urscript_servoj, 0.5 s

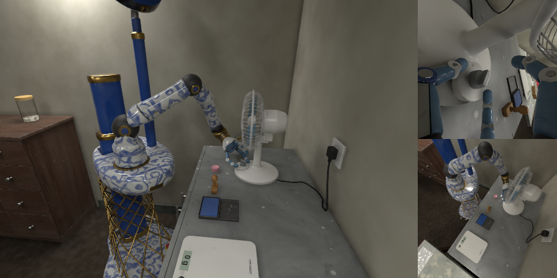R joints -67 56 21 100 89 -85 32, 345 440 864, 92 -11 -37, 8 -88 47, 72, tips 0 -42 146, 43 25 147, -35 21 147. Torso joints 495. Camera 954 -238 1350, -73 56 -38, 61 79 -1
servoj([-1.1742, 0.9698, 0.3727, 1.7464, 1.5503, -1.4828, 0.5587])
rq_move(126)
set_thumb([0.000, -0.042, 0.146])
set_index([0.043, 0.025, 0.147])
set_middle([-0.035, 0.021, 0.147])
set_torso([0.495])

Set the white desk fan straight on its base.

servoj([-1.1739, 0.9711, 0.3724, 1.7438, 1.5497, -1.4822, 0.5569])
rq_move(74)
set_thumb([0.000, -0.057, 0.147])
set_index([0.058, 0.033, 0.146])
set_middle([-0.044, 0.026, 0.147])
